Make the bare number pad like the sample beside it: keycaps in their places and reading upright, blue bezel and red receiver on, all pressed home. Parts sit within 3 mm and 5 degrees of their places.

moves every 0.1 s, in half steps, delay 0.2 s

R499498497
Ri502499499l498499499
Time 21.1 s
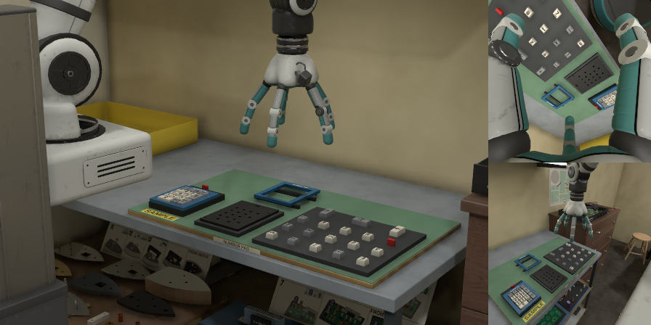C518 R522606626500600500428500569158t500410647i585472647m553573647r447573647l415472647e454483582

Ri510497495l490497495
Ri519494489l481494489
Ri518494489l482494489
Ri516495489l484495489
Ri512496491l488496491
Ri507498494l493498494
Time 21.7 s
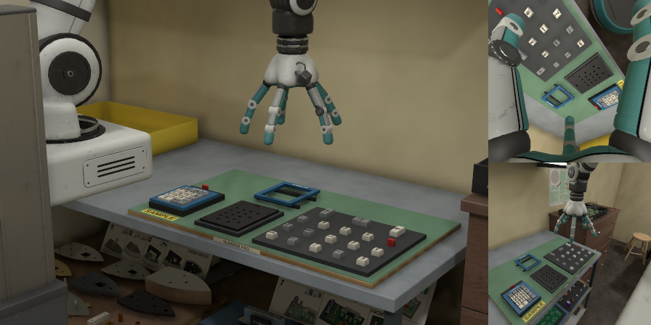C518 R522606626500600500428500569158t500410647i603467637m553573647r447573647l397467637e454483582

Ri504499496l496499496
hold
B501495500
B502482500
B503467500
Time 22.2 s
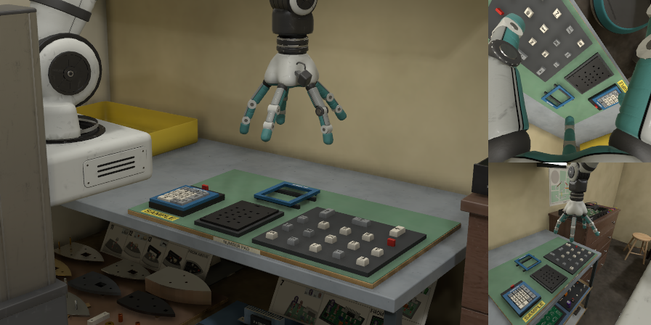C518 R522606626500600500428500569158t500410647i612464629m553573647r447573647l388464629e454483582

B504456500
B505453499
B504459499
B503472500
B501488500
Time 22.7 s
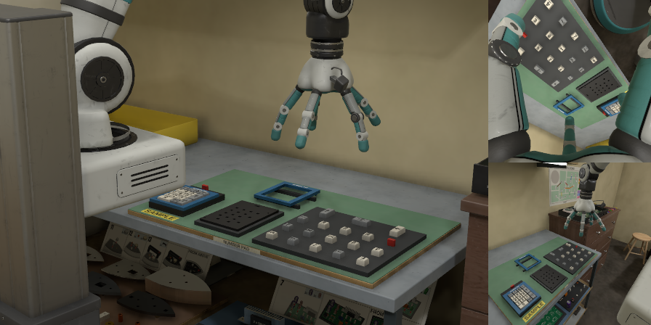C518 R539606613500600500428500570158t500410647i612464629m553573647r447573647l388464629e468483571

hold
hold
hold
hold
hold
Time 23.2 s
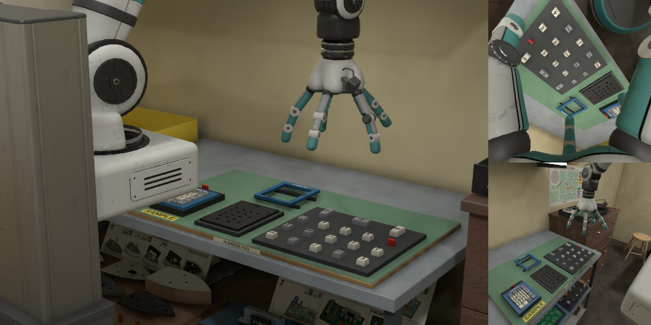C518 R542606611500600500428500570158t500410647i612464629m553573647r447573647l388464629e473482566

hold
hold
R514498502500486500500t500502500m499499500r501499500
R534498506500470500500t500504500m498498500r502498500
R555500508500456500500t500510503i499500501m495493503r505493503l501500501
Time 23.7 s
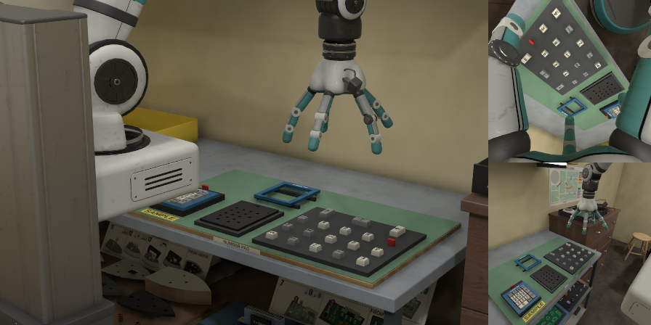C518 R542606610500600500427500569158t500410647i612464629m553573647r447573647l388464629e474483566

R569500512501444498500t500501500i501500500m500499500r500499500l499500500
R573504513501438498500t500502501m499498501r501498501
R569508512500440500500t500514503i497501503m492489503r508489503l503501503
R557512509500452500500t500498499i499500501m501501499r499501499l501500501
R543512507501464498500t500501500m499499500r501499500
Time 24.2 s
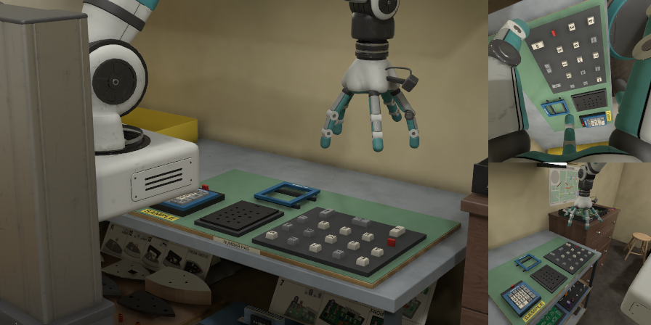C518 R559607614500600500404500526153t500416648i614463628m550569648r450569648l386463628e484488571

R523510503501480498500t500491497m504506497r496506497
R504506500
hold
R499500497
hold
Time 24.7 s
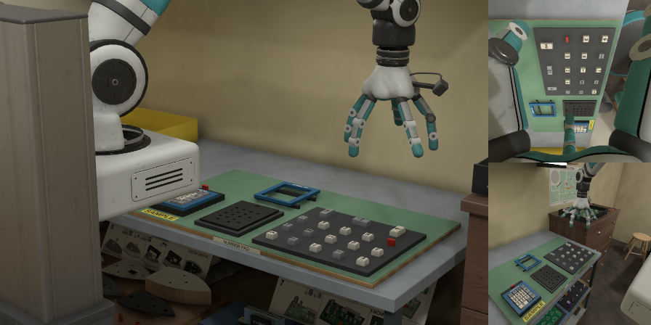C518 R567610615500600500400500504153t500415647i613463629m550568647r450568647l387463629e491493574

hold
hold
hold
R497496497
hold
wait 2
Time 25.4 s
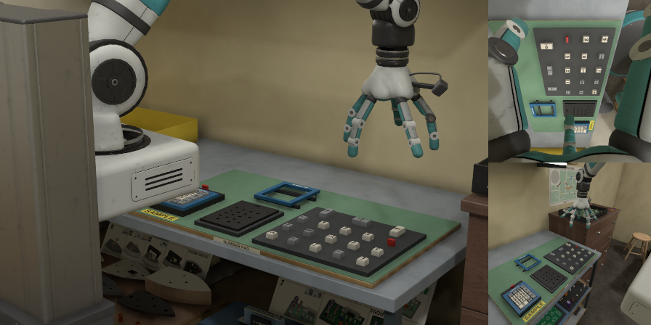C518 R567610615500600500400500504155t500414647i613463629m550569647r450569647l387463629e491493574

R485498505502506501500t500504500m498497500r502497500
R471498512502514501500t500508500m496495500r504495500
R449498524500526500500t500510500m494492500r506492500
R427498534500538500500t500510500m494492500r506492500
R408498544500548500500m494491500r506491500
R397498548500554500500t500505500m494491500r506491500
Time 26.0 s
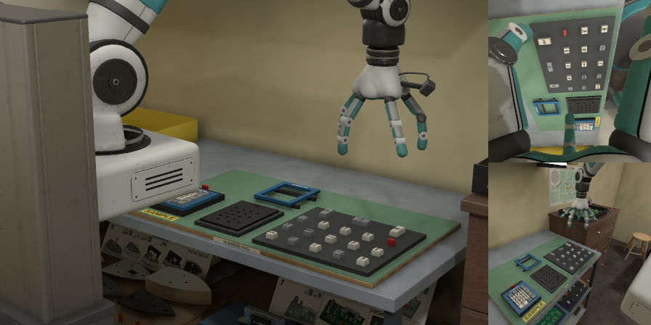C518 R561610618500600500401500515141t500422647i613463629m546564647r454564647l387463629e488491574

R391498552500558500500t500505500m493491500r507491500
R391498554502560501500t500506500m497497500r503497500
R391498554502560501500t500507500m497496500r503496500
R389498553501560503500t500508500m498497500r502497500
R389498553501560503500t500504500i499500501m495493500r505493500l501500501
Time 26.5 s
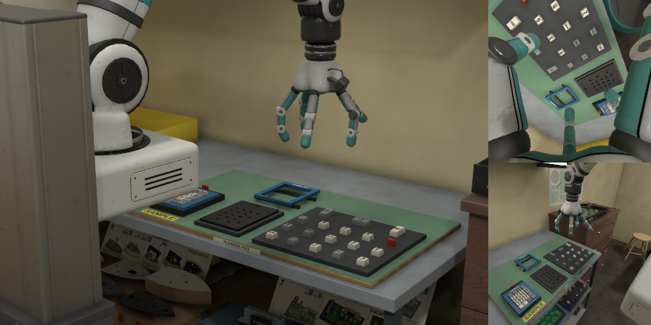C518 R533610632501600500422501562115t500432647i613463629m537552647r463552647l387463629e474485576

R391498552501558503500t500497500i500500499m500499500r500499500l500500499
R391498552501558503500t500498500m500499500r500499500
R395500549501556503500i501500499l499500499
R406504543502550501500t500514499i500500499m493490499r507490499l500500499
R422508537502544501500t500501500i503499497m500501500r500501500l497499497
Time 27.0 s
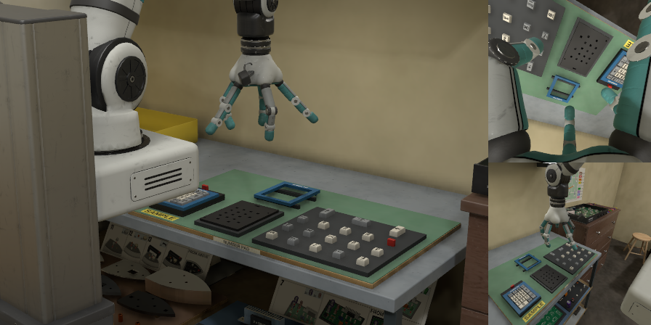C518 R503610647501600500467500595106t500436647i611464631m535548647r465548647l389464631e463483579

R443512526501532503500t500503500m499500500r501500500
R467514517501520503500t500496500m504505500r496505500
R484512506m502503500
R496508500i504499496r498502500l496499496
hold
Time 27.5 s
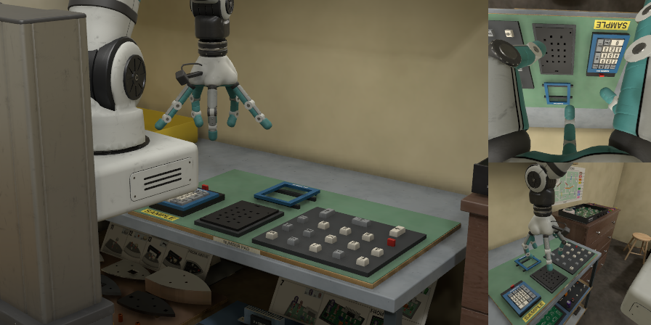C518 R484613657501600500503500600100t500441647i610464632m534547647r466547647l390464632e458484583

hold
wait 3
R502498496
hold
hold
hold
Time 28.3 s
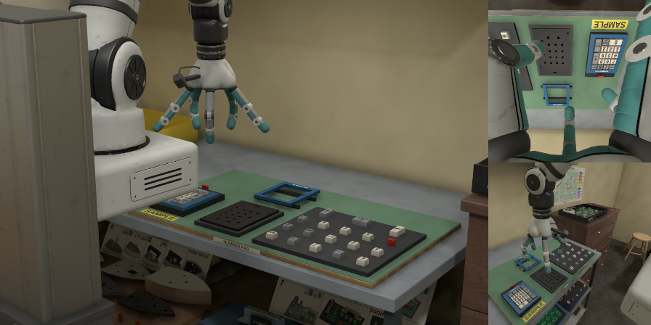C518 R483614657500600500503500600104t500440647i610464632m535549647r464548647l390464632e458484584

R504498495500506500500t500503500i503499497m498497500r502497500l497499497
R509498493500512500500t500507500m496494500r504495500
R518498492500522500500t500510500m494492500r506492500
R525498493500532500500t500511500m493491500r507491500
R532498492500542500500t500511499m493491499r507490499
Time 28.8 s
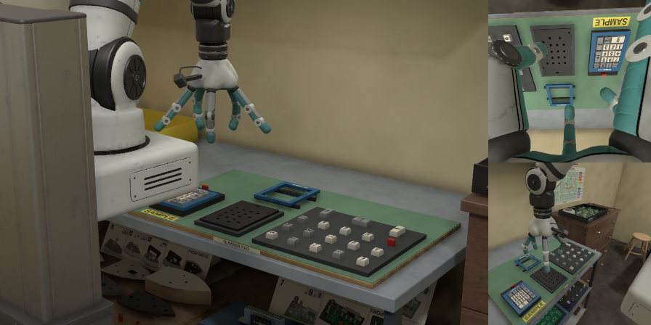C518 R485614657500600500510500600096t500444647i610464631m533545647r467545647l390464632e458484584

R537498489500550500500t500511494m493490494r507490494
R542498487500556500500t500511490m493490490r507490490
R545498486500560500500t500511488m494491488r507491488
R547498487500562500500t500511491m494492491r506492491
R547498487501562498500t500510495m494492495r506492495
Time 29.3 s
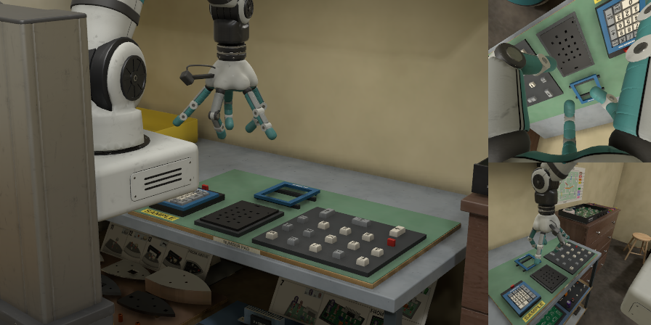C518 R495614654500600500553500585059t500462639i611464631m522530640r478530640l390464631e462485584

R547498485501562498500t500507498m494491498r506492498
R547498485500562500500m494491499r506491499
R547500487500562500500t500503500i502499498m497496500r503496500
R547504487500562500500t500504500m497496500r503496500
R547518487501562498500t500506500m498497500r503497500
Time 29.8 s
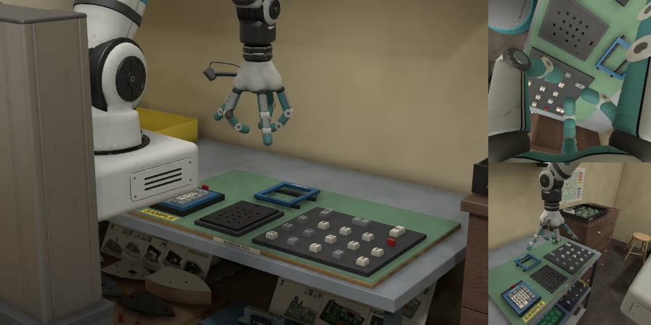C518 R508614651500600500592500540032t500474633i611464631m514518633r486518633l389464631e467486584

R547534485501562498500t500505500m498497500
R547548487500562500500t500505500
R545560486500560500500t500503498i501500499m497496498r502496498l499499499
R542572487501556498500t500501500i502500498m499500500r500499500l498499498
R540576488501552498500t500501500l497499497
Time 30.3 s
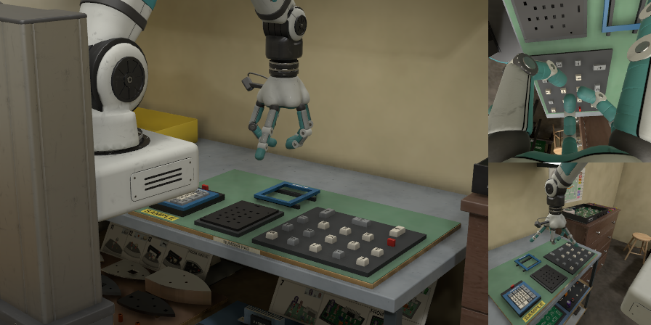C518 R521623649499600500598500481021t500481633i611464631m511515633r490515633l389464631e475491588

R532576490503544499500t500500501i503499497r499501501l498500498
R525572491503536499500m501501500
R518566492501526498500l498499498
R511556494500514500500
R506540496500506500500
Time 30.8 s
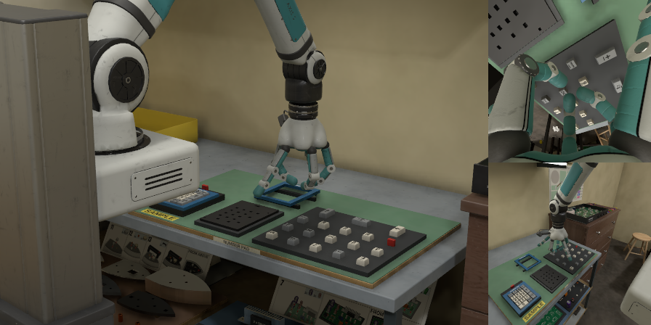C518 R530644646500600500581500442019t500482632i611464631m510515633r489514633l389464631e486502596

R502526496l499500499
R499510497
hold
hold
hold
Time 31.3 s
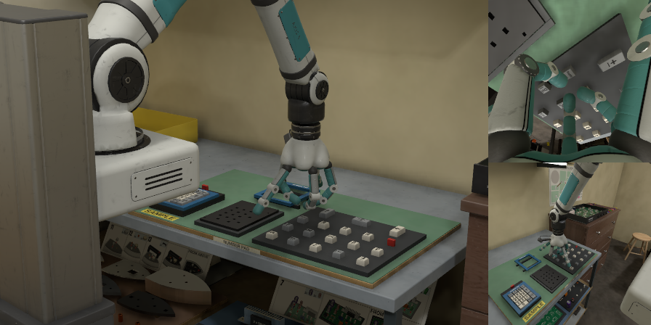C518 R531652646500600500579500438020t500482633i612464630m511515632r489514633l387464629e491508600

R500508500
R500518500
R498522499
R499522497
R499520497
R501516498
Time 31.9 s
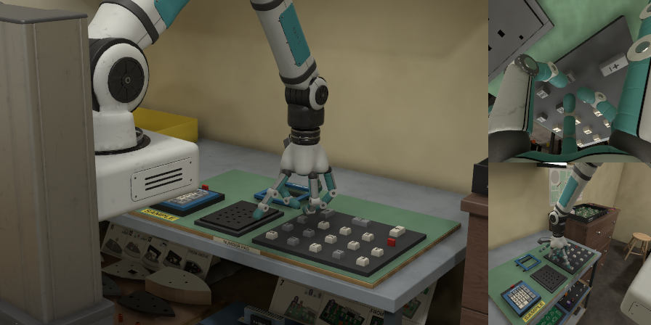C518 R531656646500600500579500438020t500482633i612464630m511515632r489514633l387464629e492511601

R501512498
R499506497
hold
hold
R502498496t500502500i501499499m499499500r501499500
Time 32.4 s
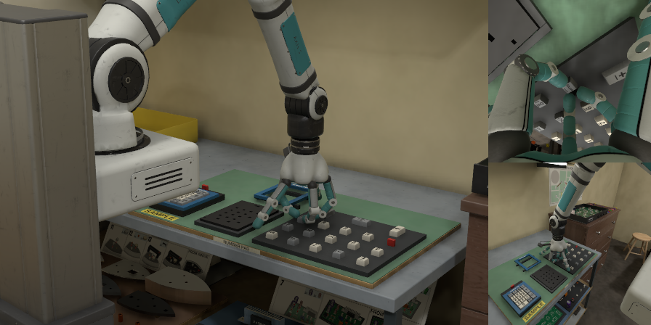C518 R531660646500600500579500438020t500482633i612464630m511515632r489514633l387464629e493514603

Rt500505500m497496500r503496500
hold
Rt500505500i501500499m497496500r503496500
R499500497t500501499m499499499r501499499
Rt500503497i499501501m498497497r502497497l503501502
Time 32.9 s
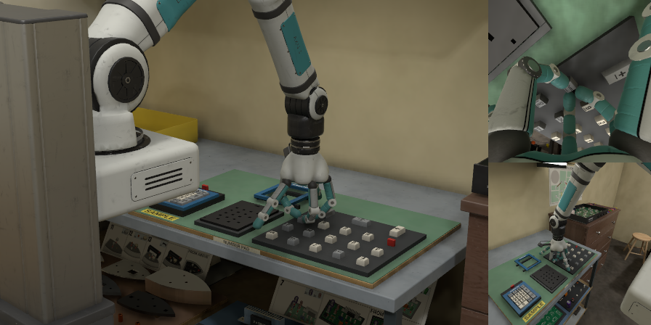C518 R531660646500600500579500438015t500485633i612463629m509513633r491512634l387464629e493513603

Rt500505495i496502504m497496495r504495495l506502505
Rt500506495i493502506l506502505
Ri493502506l506502505
Ri493502505l506502505
Ri495502504l506502505
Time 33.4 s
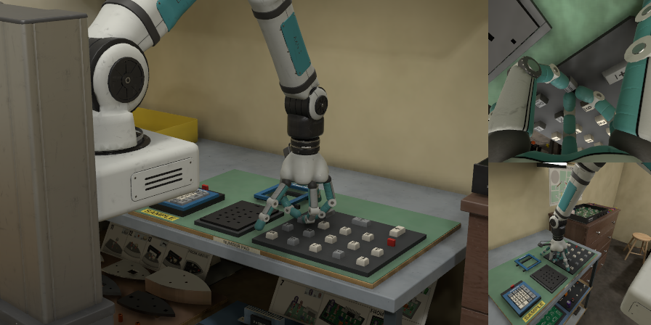C518 R531660646500600500579500438015t500485633i607465635m509513633r491512633l393465634e493513603

Rl506502504
Rl506502504
Ri500499500l507502504
R501496498i499500500l507502504
R501494498
R501492498l506502503
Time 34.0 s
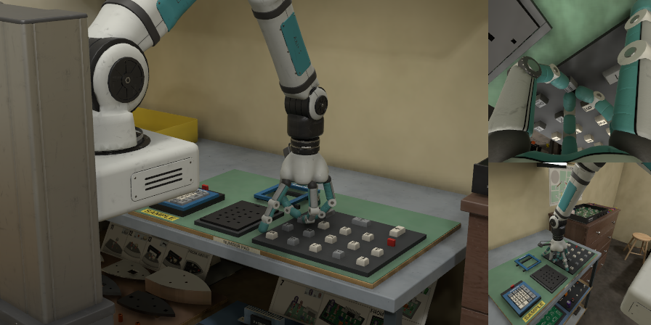C518 R531660646500600500579500438015t500485633i600468640m510513633r491512633l402468640e493514603

R499488497i497501502l505502502
R499486497i495502503l504501502
R496482500
R476474510
R453468524i497501501
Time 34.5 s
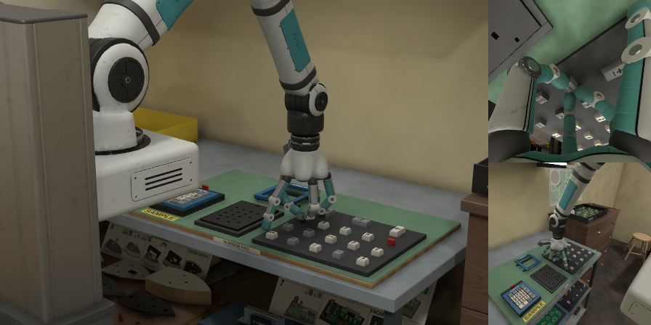C518 R531658646500600500579500438015t500485633i597468642m510513633r491512633l410471644e492512602

R425472538
R406480547i497501501
R399492551i497501501
R402502548502502501500
R418508540
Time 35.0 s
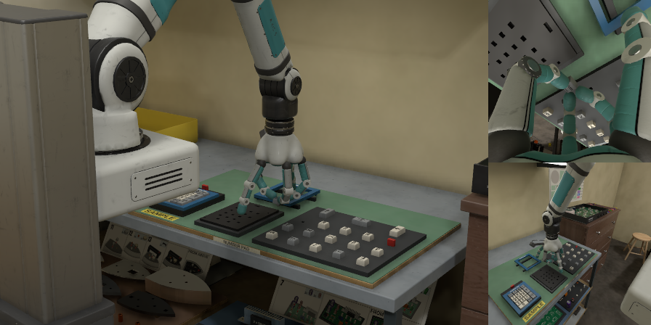C518 R516652655500600500579500438015t500485633i592470644m510513633r491512633l410471645e482507604

R440510529
R470508515
R490504502
R500502496
hold
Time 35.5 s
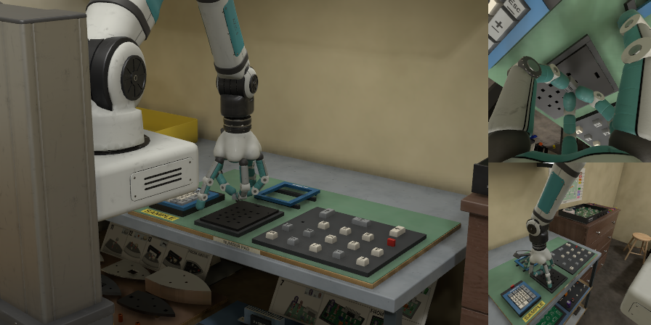C518 R496654665500600500578500438015t500485633i589471645m509513633r491512633l410471645e473508610

hold
R501498498
Rm496496496r504494494
R501502498t500508494m495494495r505493493
R499506497
R499508497
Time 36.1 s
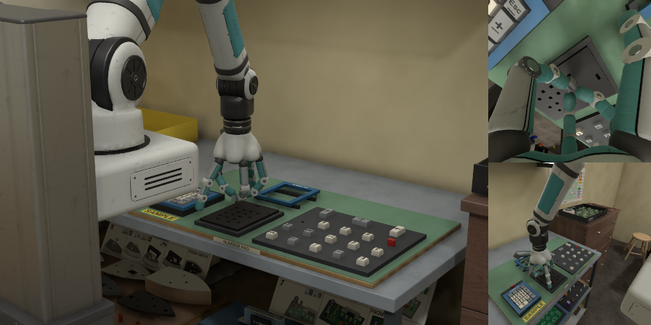C518 R496654664500600500578500438015t500485633i589471645m509513633r491512633l410471645e473508611

R499508497
R501506498
R501504498
R499504497
R499506497
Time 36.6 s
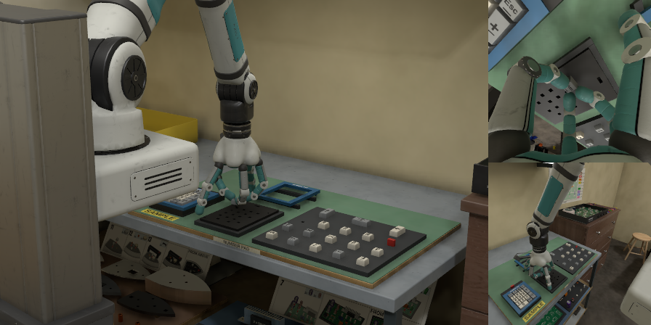C518 R496657665500600500578500438015t500485633i589471645m509513633r491512633l410471645e473509612

R500508496
R500510496
R500512496
hold
hold
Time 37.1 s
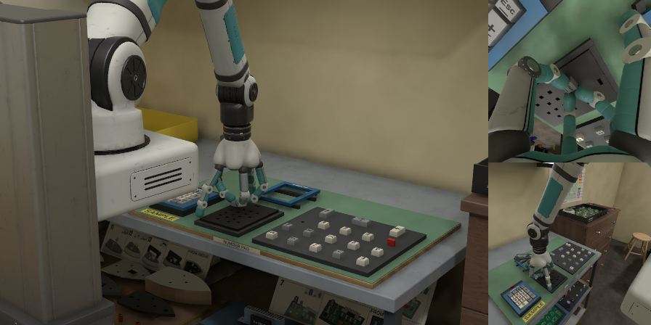C518 R496658665500600501578500438015t500485632i589471645m509513633r491513633l410471645e474510612

hold
hold
R499502497t500504498m497497498r503496497
R499498497t500500501m500499500r500499500
R499496497t500499500m500501500r500501500
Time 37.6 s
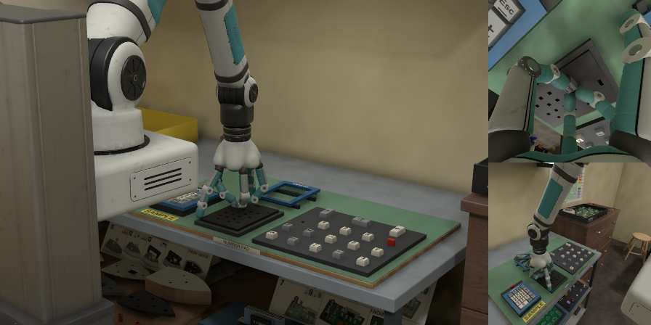C518 R496658665500600501578500438015t500485632i589471645m509513633r491513633l410470645e474511613

Rm501501500r499501500
R502494496t500498499m501502500r499502500
R502488496i502499499m501501500l498500499
R500484496498498499500i509497495l491497495
R500486496i513496493l487496492
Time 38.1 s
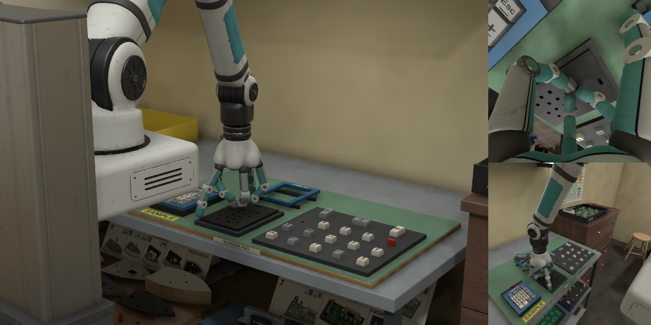C518 R496658664500600500578500438018t500484632i589471645m510514633r490514633l410470645e474510612

R506492492496500494500t500499501i513496492l487496492
R514494488491500490500i512496492l487496491
R514496488490500487500i510497492l490497492
R513500490492500488500i508497493l492497493
R507504494i506498495
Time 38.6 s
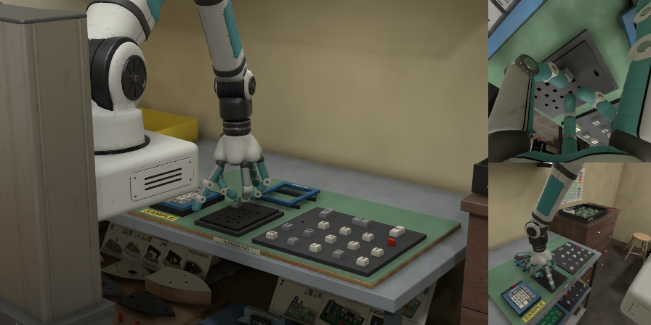C518 R498655663505600495579493439020t500482633i605466635m510515633r490515633l394465635e473509612

R503506497
R501508498
R499512497l499500499
R498516495
R499518493
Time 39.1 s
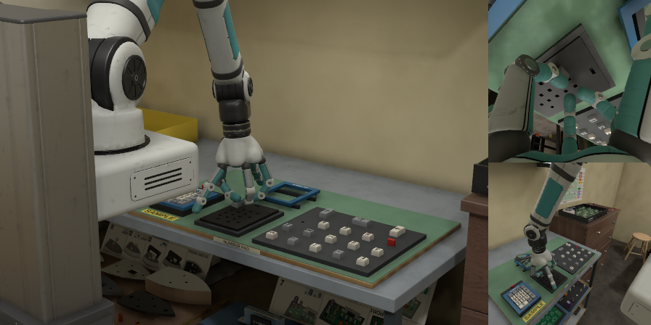C518 R500657662509599493578488439019t500484631i613463629m510515633r490515633l388463630e472510613

R499516493t500496504
R499516491t500495506
Rt500494506
Rt500493507
Rt500493508
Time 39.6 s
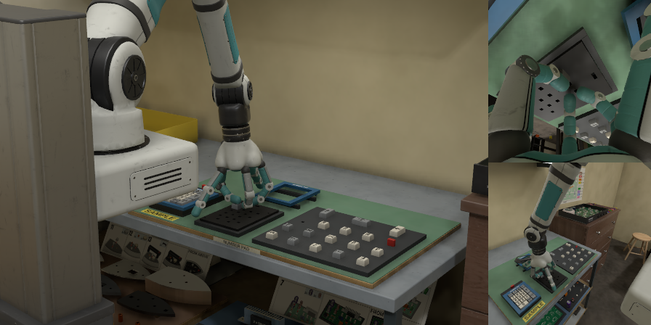C518 R500659662509599494578489439018t500485629i613463629m510515633r490515633l387463629e473512614

Rt500492509
R499506493
R499492493t500491509
R502476490t500491509
R514470478500500500500t500492506
R530472460501500503500t500499500
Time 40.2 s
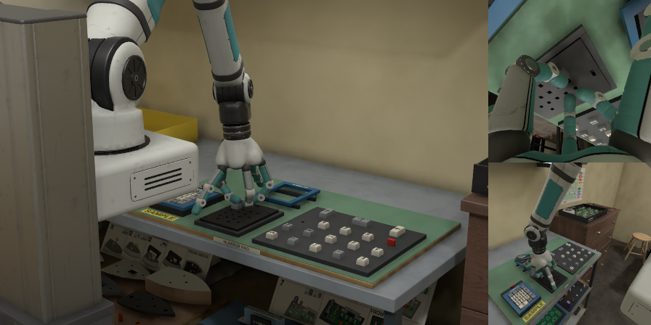C518 R500657662509599493578489439021t500481635i613463629m510515633r490515633l387463629e472511613

R550478438504500506500t500505495
R563484427506500507500
R570492421506500507500t500504496
R567498422506500507500t500502498
R555500436506500507500
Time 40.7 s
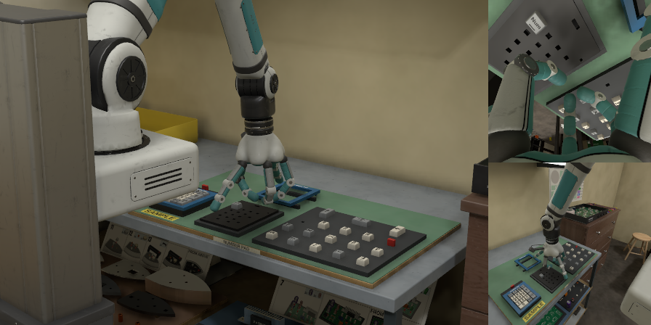C518 R512651648505600497579494439021t500480634i613463629m510515633r490515633l387463629e478504604

R538500451
R520500474501500503500
hold
R501498498
hold
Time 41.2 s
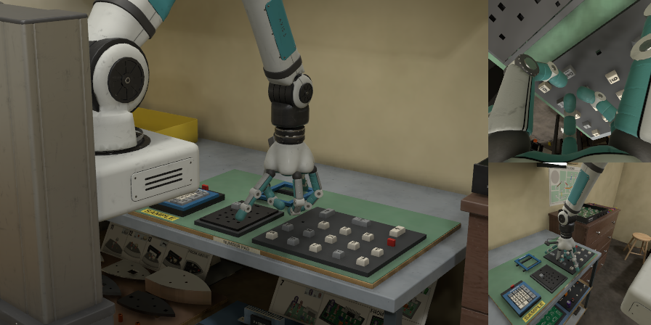C518 R522652636500600500579500439020t500482633i613463629m510515633r490515633l387463629e487502595

R501500498
R499508497
R499518497
R501524498
R501526498
